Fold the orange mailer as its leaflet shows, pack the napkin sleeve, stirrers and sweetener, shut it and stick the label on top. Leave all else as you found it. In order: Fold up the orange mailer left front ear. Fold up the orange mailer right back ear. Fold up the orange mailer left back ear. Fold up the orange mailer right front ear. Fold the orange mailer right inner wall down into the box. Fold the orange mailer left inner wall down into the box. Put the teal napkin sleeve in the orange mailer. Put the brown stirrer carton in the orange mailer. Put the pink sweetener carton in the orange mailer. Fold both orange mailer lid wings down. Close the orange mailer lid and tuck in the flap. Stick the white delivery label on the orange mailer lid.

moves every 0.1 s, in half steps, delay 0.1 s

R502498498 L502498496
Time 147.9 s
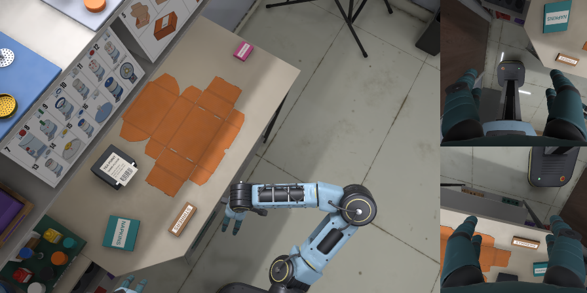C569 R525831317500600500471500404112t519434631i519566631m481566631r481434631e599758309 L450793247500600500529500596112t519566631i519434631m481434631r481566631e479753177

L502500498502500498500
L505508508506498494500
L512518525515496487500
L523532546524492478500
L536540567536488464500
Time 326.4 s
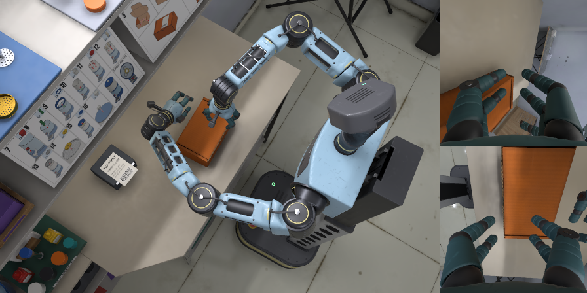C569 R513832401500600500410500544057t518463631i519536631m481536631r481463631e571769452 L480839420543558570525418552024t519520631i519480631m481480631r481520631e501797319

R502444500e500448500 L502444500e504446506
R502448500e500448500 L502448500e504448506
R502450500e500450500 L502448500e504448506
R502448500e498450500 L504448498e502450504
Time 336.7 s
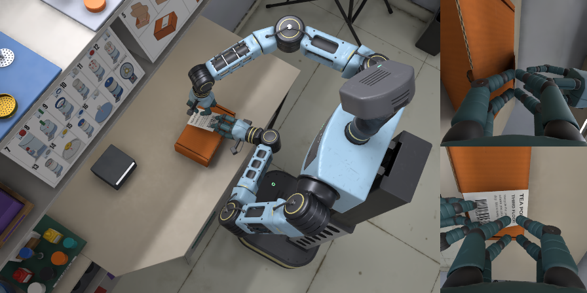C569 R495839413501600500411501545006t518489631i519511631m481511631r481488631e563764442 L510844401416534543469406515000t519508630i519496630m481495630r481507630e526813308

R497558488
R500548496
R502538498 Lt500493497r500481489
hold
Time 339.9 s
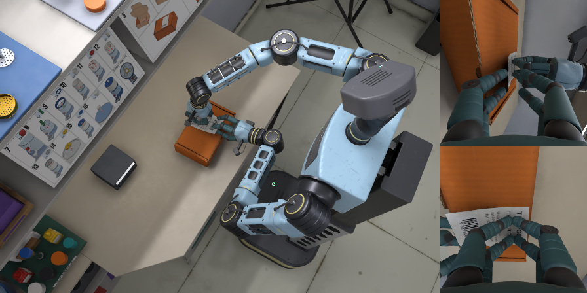C569 R493850409500600499411501545000t518492629i519504628m481506628r481494628e561771436 L513844399418539541465408518018t519517631i519483631m481479634r481517631e527814307

Lm500506496
Lm500506496
Lm500502498
Lm500499500
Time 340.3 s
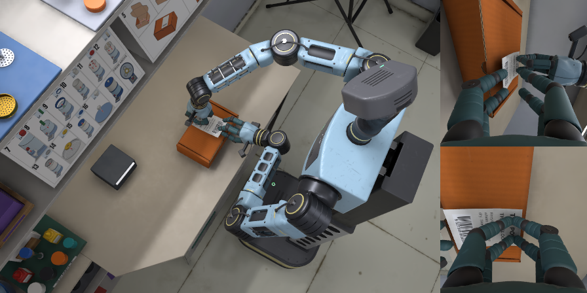C569 R494850409500600500411500545000t518492629i519505628m481506628r481494628e561771435 L518843397420543541462410519018t519517631i519483631m481484630r481517631e530816305

Lm500498501
Rr500505499
Rt500502500 L498502502
Rr500504499 L498502504
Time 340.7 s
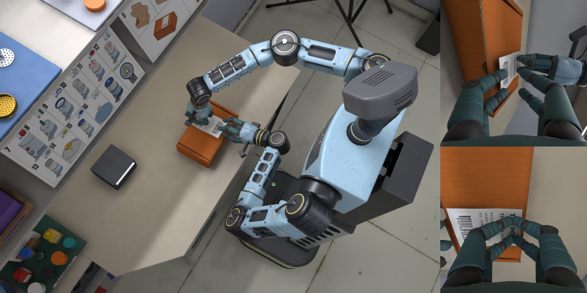C569 R494850409500600500411500545000t518492629i519505628m481506628r481494629e561771435 L518843397420543541461410519018t519517631i519483631m481484631r481517631e530816305

Rm500498500
Ri500498500
Rt500501500i500499500m500499500r500503499
Rr500502500
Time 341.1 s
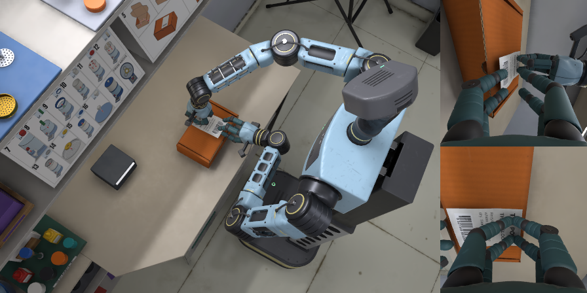C569 R494850409500600499411500545000t518492629i519505628m481506628r481494629e561771435 L518843397420543541461410519018t519517631i519483631m481483631r481517631e530816305

Ri500501500m500501500r500501500
Rt500500501m500501501
R504502502t500499501i500502501m500502501r500500501 L495500484500488500500e514510495
R506482500t500497502i500504502m500504502r500497502 L487498451500468500500e539524483
R523474491t500494502i500507502m500507503r500493502 L481496421500450498500e566534474
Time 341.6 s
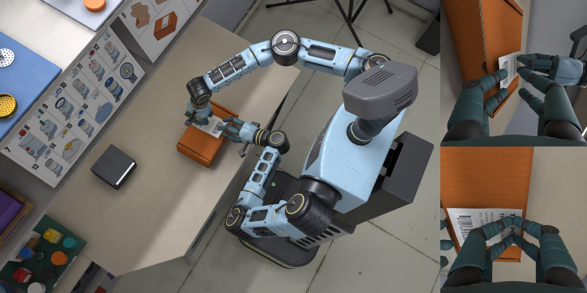C569 R494850409500600499411500545000t518492629i519506628m481507628r481494629e561771436 L517843397420543541461410519018t519517631i519483631m481483631r481517631e530816305

R552476475t500494501i500508502m500507502r500492502 L481494400500438500500e582538471
R562492466 L483492393500432500500e590536474
R552512473 L481492389500430502500e592532478
R529522486 L484496405498440500500e577522485
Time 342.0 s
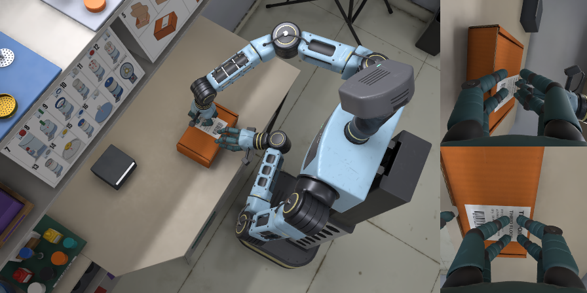C569 R499847407500600500411500545011t518486631i519513631m481514631r481487631e563768441 L514843383412544517456410507018t519517631i519483631m481483631r481517631e541821301

R510524495 L488498437498460500500e551512493
R502518498 Le526506498
hold
R504500496m500501501 L500500494500496502500
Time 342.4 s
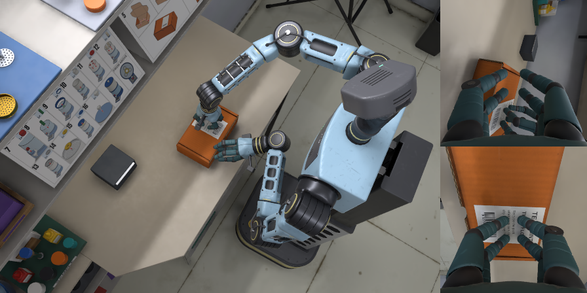C569 R502850405500600500411500545012t518486631i519513630m481514630r481485631e564768442 L512842371411545494456410496018t519517631i519483631m481483631r481517631e550824299

R506482494
R523476488
R548478473e514480525 L500500500
R558496468e514484523
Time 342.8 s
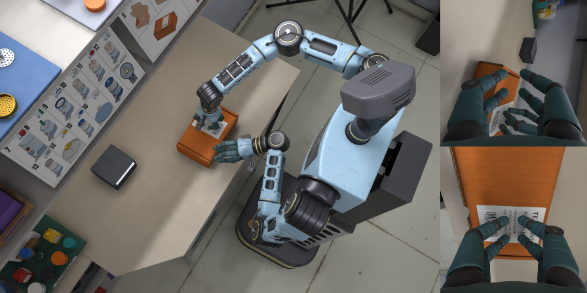C569 R503848405500600500411500545013t518486631i519515631m481515631r481485631e564768443 L512842371411544492456410496018t519517631i519483631m481483631r481517631e551824299

R548514475
R525522488
R510524495
R502516498
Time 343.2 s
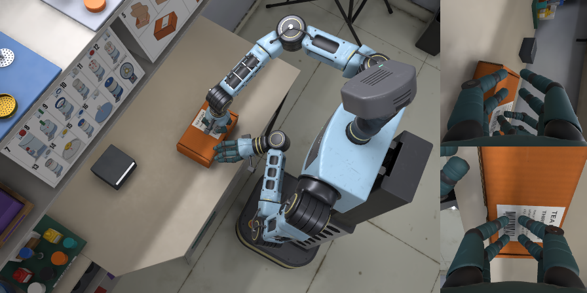C569 R510849401500600500411500545013t518486631i519515631m481515631r481485631e566766446 L512842371410544492456410496018t519517631i519483631m481483631r481517631e551824299

hold
hold
L502500498
hold
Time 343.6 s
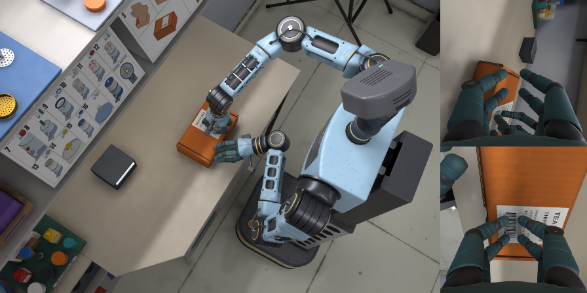C569 R510850401500600500411500545013t518486631i519514631m481514631r481485631e566767445 L512842371410544492456410496018t519517631i519483631m481483631r481517631e551824299

hold
Ri500501501
Rm500501501
L502498498
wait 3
R502478506t500493500i500509501m500508501r500494499
R503450516t500489500i500515501m500515501r500489500
R515426543i500514501m500514501
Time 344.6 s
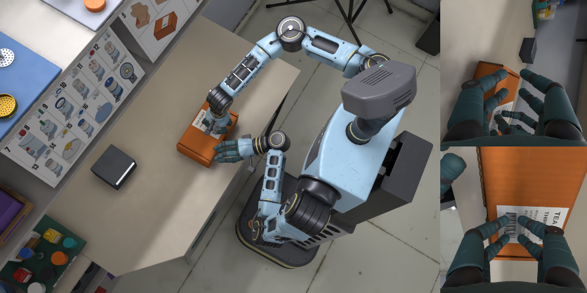C569 R510850401500600500411500545015t518484631i519515631m481515631r481484631e566767446 L512842370410544492456410496018t519517631i519483631m481483631r481517631e551824299

R533418568i500506500m500506500
R552432594i500500499e569456575 L504498498
R563452610m500499499e583462578
R568468619e591472576
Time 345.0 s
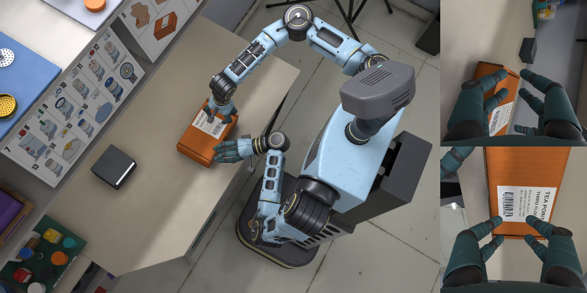C569 R513838410500600500411500545036t518475631i519527632m481527632r481475631e572761454 L512842370410544492456410496018t519517631i519483631m481483631r481517631e551824299

R566476617m500499500e592480564
R550484586e571486545
hold
hold
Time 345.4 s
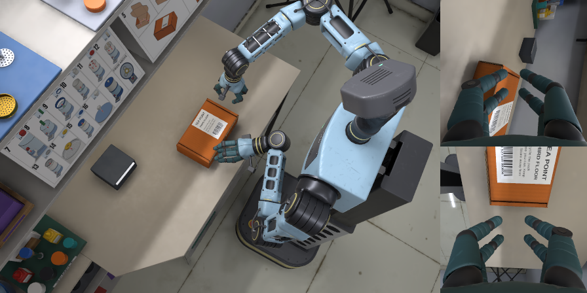C569 R522834428499600499411500545035t518475631i519525631m481526631r481475631e586757465 L512842371410544492456410496018t519517631i519483631m481483631r481517631e551824299

hold
hold
hold
L488486475t500506500i500494500m500493500r500507500e510500473
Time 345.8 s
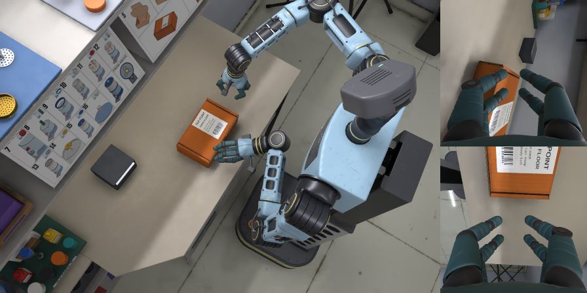C569 R524834430500600499411500545035t518475631i519525631m481526631r481475631e588756467 L512842370410544492456410496018t519517631i519483631m481483631r481517631e551824299

L471474450t500511500i500489500m500489500r500511500e520500447
R502498498 L459464427r500510500e531496426
L451460417e533492420
L450458414e519486421
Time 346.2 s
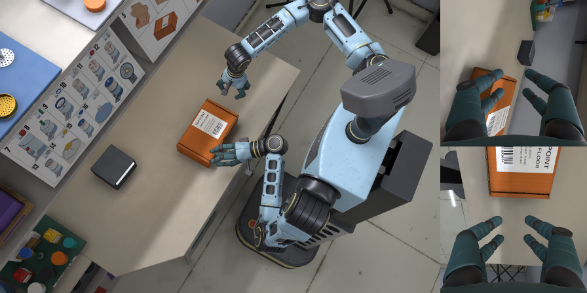C569 R524834431500600499411500545035t518475631i519525631m481526631r481475631e588756466 L509839365411544493456410496036t519526631i519475631m481475631r481525631e554824293

L453458419e501480426
L466468442
hold
hold
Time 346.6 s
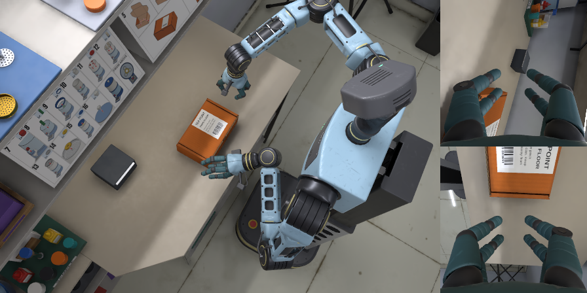C569 R524834430500600500411500545035t518475631i519525631m481526631r481475631e588756467 L502833353411544493456410496040t519528631i519472631m481472631r481528631e556821281

hold
L502498498
hold
hold
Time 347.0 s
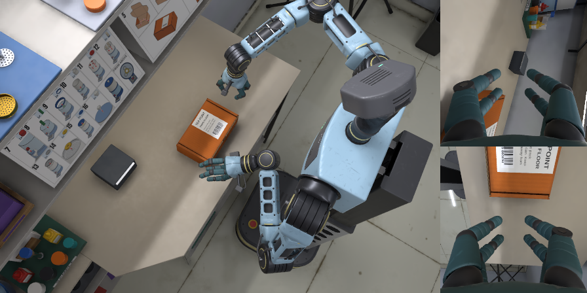C569 R524834430500600500411500545035t518475631i519525631m481526631r481475631e588756466 L501832351410544492456410496040t519528631i519472631m481472631r481528631e555821280

hold
hold
hold
hold
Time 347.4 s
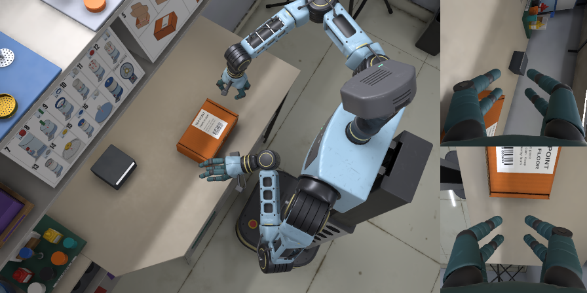C569 R524834430500600500411500545035t518475631i519525631m481526631r481475631e588756466 L501832351410544492456410496040t519528631i519472631m481472631r481528631e555821280

hold
hold
hold
hold
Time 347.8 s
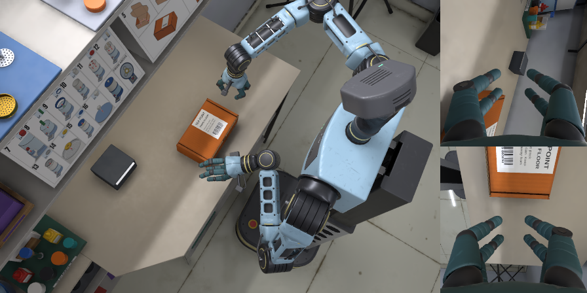C569 R524834430500600500411500545035t518475631i519525631m481526631r481475631e588756466 L501832351410544492456410496040t519528631i519472631m481472631r481528631e555821280

done
